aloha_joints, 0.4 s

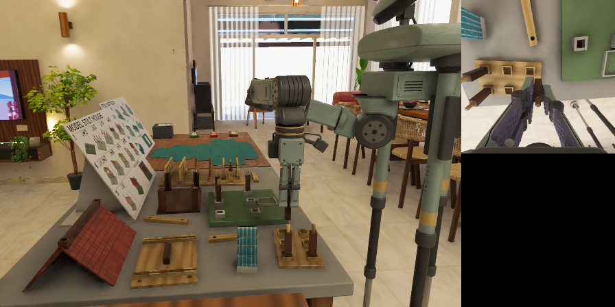R joints 19 106 -79 113 -71 93 -79, 560 279 94, 0 0 -100, -8 -100 0, 13. Torso joints 582. Base. Camera 741 996 384, -7 -97 -24, -100 7 -2
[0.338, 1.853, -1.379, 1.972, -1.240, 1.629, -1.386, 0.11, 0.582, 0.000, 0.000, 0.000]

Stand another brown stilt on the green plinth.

[0.566, 1.806, -1.335, 2.029, -1.253, 1.671, -1.591, 0.06, 0.582, 0.000, 0.000, 0.000]
